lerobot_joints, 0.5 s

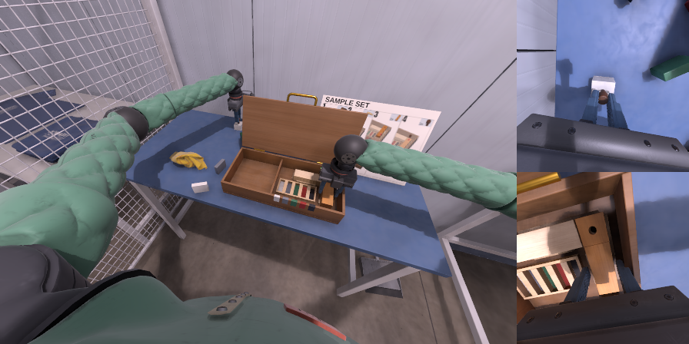R joints 70 52 -83 130 75 -91 84, 571 -169 49, 0 0 -100, -12 -99 0, 47. L joints 76 36 -76 68 77 -91 -66, 978 305 62, 0 0 -100, -99 12 0, 16. Torso joints 682. Base. Head 12 48. Camera 143 16 589, 65 14 -74, 20 -98 0
{"right_j1.pos": 70.0, "right_j2.pos": 52.1, "right_j3.pos": -82.7, "right_j4.pos": 129.9, "right_j5.pos": 74.7, "right_j6.pos": -91.1, "right_j7.pos": 83.6, "right_grip.pos": 43, "left_j1.pos": 76.3, "left_j2.pos": 35.7, "left_j3.pos": -76.3, "left_j4.pos": 67.9, "left_j5.pos": 77.3, "left_j6.pos": -90.5, "left_j7.pos": -66.0, "left_grip.pos": 15, "t1.pos": 681.9, "forward.pos": 0.0, "left.pos": 0.0, "turn_left.pos": 0.0, "pan.pos": 11.6, "tilt.pos": 47.6}

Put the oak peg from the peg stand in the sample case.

{"right_j1.pos": 73.2, "right_j2.pos": 54.5, "right_j3.pos": -78.5, "right_j4.pos": 131.6, "right_j5.pos": 80.7, "right_j6.pos": -94.5, "right_j7.pos": 91.1, "right_grip.pos": 43, "left_j1.pos": 79.8, "left_j2.pos": 37.6, "left_j3.pos": -75.4, "left_j4.pos": 71.8, "left_j5.pos": 79.4, "left_j6.pos": -94.9, "left_j7.pos": -62.6, "left_grip.pos": 0, "t1.pos": 681.6, "forward.pos": 0.0, "left.pos": 0.0, "turn_left.pos": 0.0, "pan.pos": 11.6, "tilt.pos": 47.5}
